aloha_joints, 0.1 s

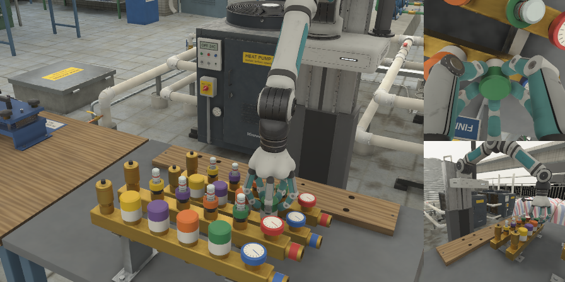R joints -9 64 66 0 50 -46, 725 104 124, 0 0 -100, 58 81 0, 40, tips 0 -27 147, 27 -8 146, 17 23 146, -17 23 146, -26 -8 146. Torso joints 868. Base. Camera 1520 390 712, -78 -43 -45, -49 87 0
[-0.153, 1.116, 1.147, 0.004, 0.875, -0.802, 0.25, 0.000, -0.027, 0.147, 0.027, -0.008, 0.146, 0.017, 0.023, 0.146, -0.017, 0.023, 0.146, -0.026, -0.008, 0.146, 0.868, 0.000, 0.000, 0.000]

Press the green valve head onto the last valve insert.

[-0.154, 1.112, 1.149, 0.003, 0.877, -0.801, 0.32, 0.000, -0.035, 0.147, 0.034, -0.011, 0.146, 0.021, 0.028, 0.146, -0.021, 0.029, 0.146, -0.033, -0.011, 0.146, 0.868, 0.000, 0.000, 0.000]
